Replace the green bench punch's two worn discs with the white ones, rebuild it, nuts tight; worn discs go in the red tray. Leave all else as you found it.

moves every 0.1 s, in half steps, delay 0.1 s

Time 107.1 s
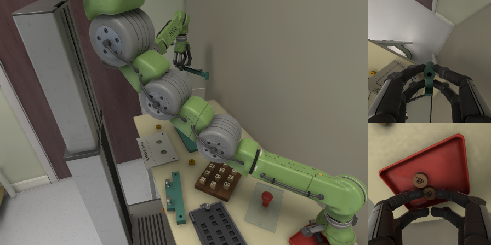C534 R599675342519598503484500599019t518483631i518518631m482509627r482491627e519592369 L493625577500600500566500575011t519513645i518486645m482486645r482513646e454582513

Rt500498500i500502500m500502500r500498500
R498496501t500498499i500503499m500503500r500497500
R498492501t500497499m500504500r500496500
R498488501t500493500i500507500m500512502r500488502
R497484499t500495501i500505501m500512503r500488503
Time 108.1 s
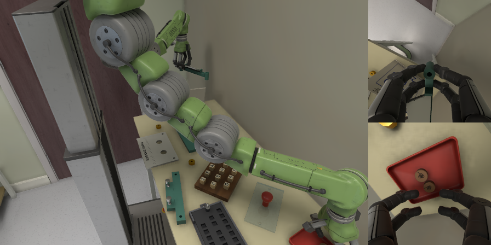C534 R599669342519598503484500599035t518474631i518525631m482524630r482476630e517593369 L493625577500600500566500575011t519513645i518486645m482486645r482513646e454582513

hold
R498494501
R498474501
R499452503t500501499
R494438517
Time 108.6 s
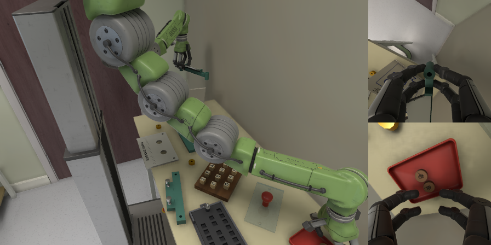C534 R599666342519598503484500599035t518474631i518525631m482525630r482475631e516594370 L493625577500600500566500575011t519513645i518486645m482486645r482513646e454582513

R484438538
R473456572499500498500
R465476601501502497500
R459492613
R460498615502502499500
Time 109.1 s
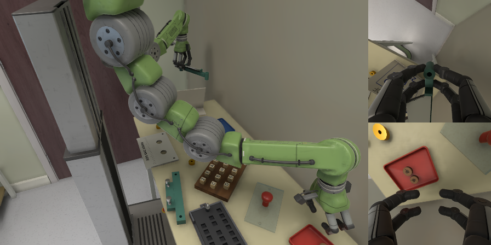C534 R594655359521598503485500599034t518475630i518525631m482525630r482475631e505602381 L493625577500600500566500575011t519513645i518486645m482486645r482513646e454582513

R458504616
R458504616501502497500
R457504614
R457504614
R457504614502500499500
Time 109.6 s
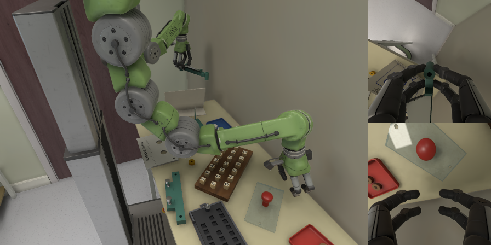C534 R583655390522597502486501599034t518475630i518525631m482525630r482475631e492608392 L493625577500600500566500575011t519513645i518486645m482486645r482513646e454582513

R457502612501502497500
R457502612503502497500 L499496498
R456502610
R456502610502502499500
R454502611502502499500
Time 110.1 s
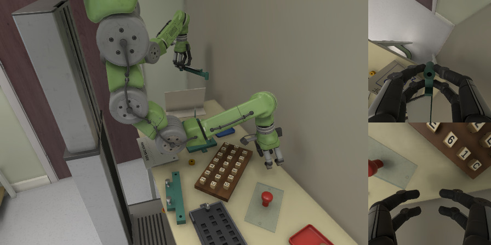C534 R572656418524597502487501599034t518475630i518525631m482525630r482475631e484611397 L493625577500600500567500575011t519513645i518486645m482486645r482513646e454582513

R453502609
R451502608503500497500
R451502608
R449502609501502497500
R449502609
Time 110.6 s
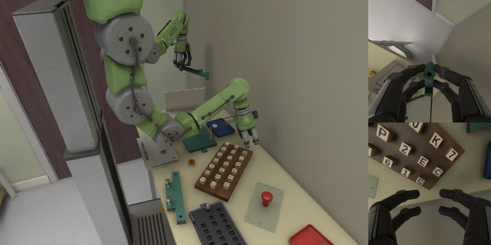C534 R558657450526596502489501599034t518475630i518525631m482525630r482475631e480611405 L493625577500600500566500575011t519513645i518486645m482486645r482513646e454582513

R449502609
R448502607504500499500
R448502607504502499500
R447504605502502499500
R452506599501500497500
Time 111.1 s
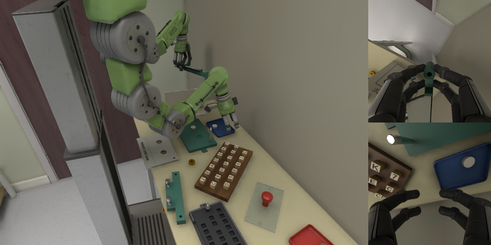C534 R545658480528596502491501600034t518475630i518525631m482525630r482475631e482608419 L493625577500600500566500575011t519513645i518486645m482486645r482513646e454582513

R459512579
R470518558504500499500
R484520532
R493516511
R497508499
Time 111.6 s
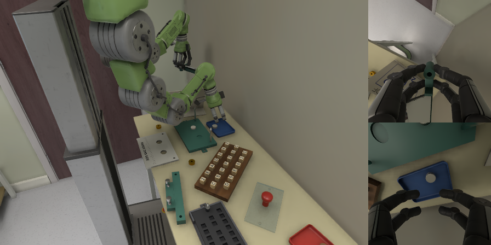C534 R537663497529596502492500600034t518475630i518525631m482525630r482475631e482606427 L493625577500600500566500575011t519513645i518486645m482486645r482513646e454582513

hold
R499498498
R499498498500500500500
R499498498
hold
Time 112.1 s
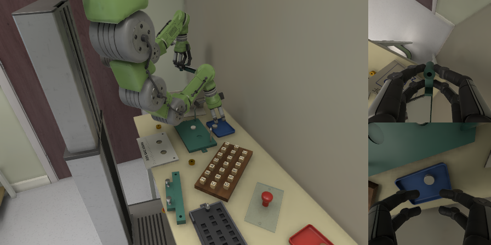C534 R536663497529596502492500600034t518475630i518525631m482525630r482475631e482606427 L493625577500600500566500575011t519513645i518486645m482486645r482513646e454582513

hold
hold
R499498496
R498498494
hold
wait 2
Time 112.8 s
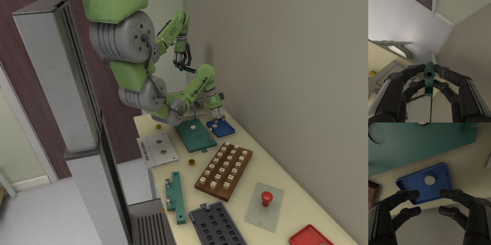C534 R537663497529596502492500600034t518475630i518525631m482525630r482475631e482606427 L493625577500600500566500575011t519513645i518486645m482486645r482513646e454582513

R499518496
R499536496
R499542496
R499536496
R499528496
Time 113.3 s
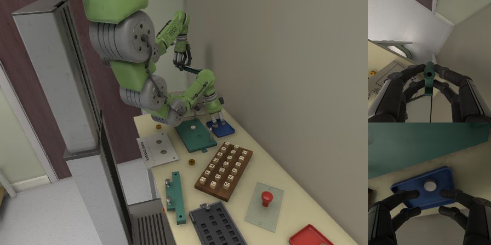C534 R537671496529596502492500600034t518475630i518525631m482525630r482475631e482607427 L493625577500600500566500575011t519513645i518486645m482486645r482513646e454582513

R499518496
R497510493
R498506490
R499502492
Ri500500499
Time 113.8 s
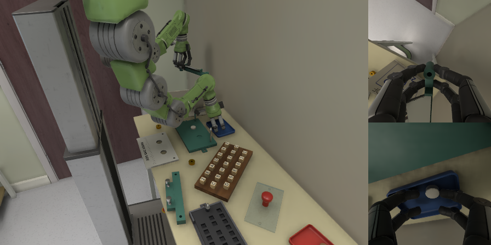C534 R537675495529596502492500600034t518475630i518525631m482525630r482475631e482608426 L493625577500600500566500575011t519513645i518486645m482486645r482513646e454582513

hold
Rt500499501
Rt500502501i500497500m500497500r500503500
Rt500508500i500492500m500492500r500508500
Rt500512500i500488500m500488500r500512500
Rt500500499i500499499m500499499r500501499
Rt500499499i500498498m500498498r500502498
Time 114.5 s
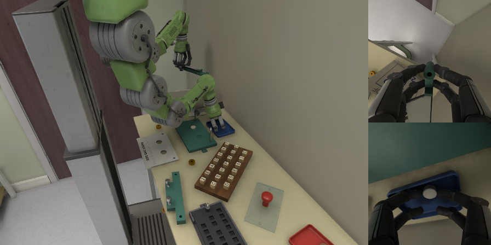C534 R537675495529596502492500600020t518483631i518519631m482516631r482484631e482608426 L493625577500600500566500575011t519513645i518486645m482486645r482513646e454582513

Rt500501497i500494496m500497497r500503497
Rt500505498i500492497m500493497r500507497
Rt500505498i500493498m500494498r500507498
Rt500506499i500493498m500495499
Rt500506498i500492497r500503499
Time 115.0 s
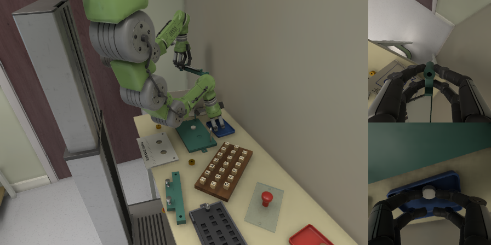C534 R537675495529596502492500600019t518482630i518517629m482512627r482489627e482608426 L493625577500600500566500575011t519513645i518486645m482486645r482513646e454582513

Rt500506498i500491497m500497500r500502500
Ri500490496r500502500
hold
hold
R499492498
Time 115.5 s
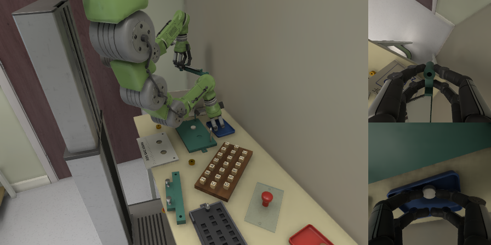C534 R537675495529596502492500600019t518483630i518518630m482508627r482492627e482608426 L493625577500600500566500575011t519513645i518486645m482486645r482513646e454582513

R499484498
R499472498
R497462497
R496446495500502500500
R492432490500506500500
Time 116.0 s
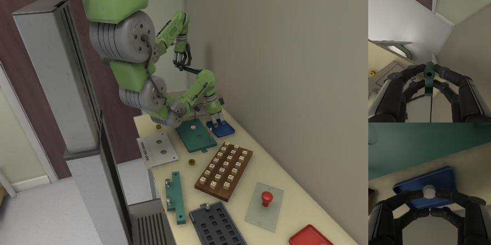C534 R536666495529596503492500600019t518483631i518518630m482508627r482492627e481607425 L493625577500600500566500575011t519513645i518486645m482486645r482513646e454582513

R477430472500512500500
R456438452500518500500
R439454433498524501500
R431468423498526501500
R433490425498522501500
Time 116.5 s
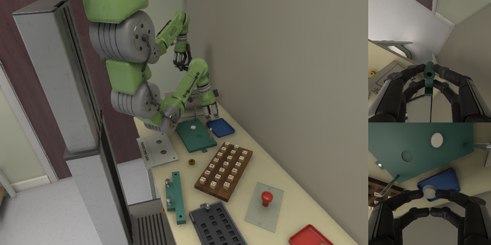C534 R525652482529596498509499600019t518483631i518518630m482508627r482492627e474610415 L493625577500600500566500575011t519513645i518486645m482486645r482513646e454582513

R444510436498520501500
R463536458498516501500
R482554479498510501500
R492558490
R496548495500502500500
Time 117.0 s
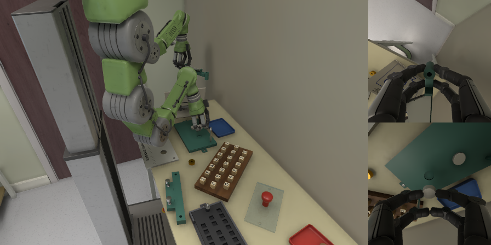C534 R517662473528596494520500598019t518483631i518518630m482508627r482492627e469613406 L493625577500600500567500575011t519513645i518486645m482486645r482513646e454582513

R497532497
R497518497
R499508496
hold
hold
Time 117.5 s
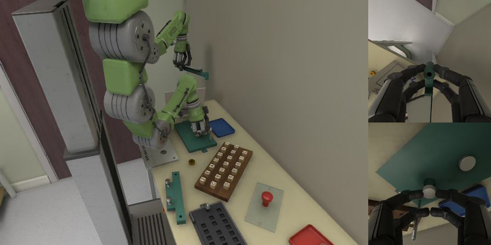C534 R516667473529596494520500598019t518483631i518518630m482508627r482492627e469614405 L493625577500600500566500575011t519513645i518486645m482486645r482513646e454582513

hold
R497506499500500496500
R497512499499500492500
R496516500498500488500
R496514500498500488500
R497514497498500490500
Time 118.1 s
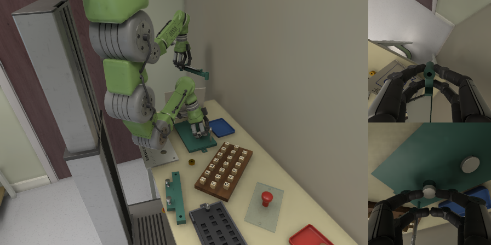C534 R516670473534594493521500598019t518483631i518518630m482508627r482492627e468615405 L493625577500600500566500575011t519513645i518486645m482486645r482513646e454582513

R497510499
R497506499500500500500
R495504498502500506500
R497504497504500511500
R501502497502500512500
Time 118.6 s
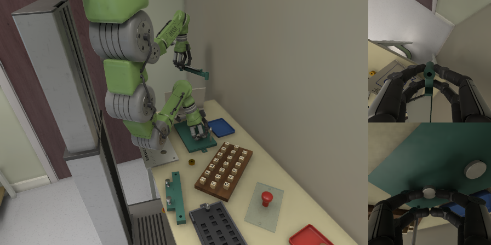C534 R516672473536593492521500598019t518483631i518518630m482508627r482492627e468615405 L493625577500600500566500575011t519513645i518486645m482486645r482513646e454582513

R501500497501500508500
hold
hold
hold
Rt500503499i500495498
Rt500499500i500499500
